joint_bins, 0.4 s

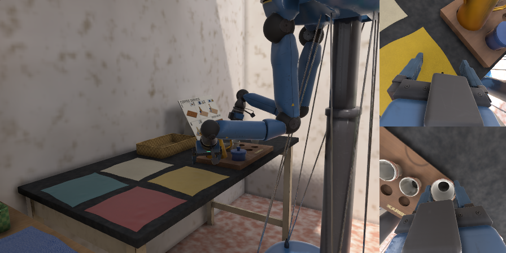R joints -3 2 106 12 -95 -43, 485 -150 888, 20 22 -95, 74 -67 0, 54. L joints 48 -13 108 42 -98 -91, 363 305 865, 45 -50 -74, -75 -67 0, 94. Torso joints 737. Base. Camera -350 1354 1255, 59 -78 -18, -80 -60 -3

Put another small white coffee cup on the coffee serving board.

124 98 152 127 134 130 137 127 128 127 128 128 128 255 128 128 128 128
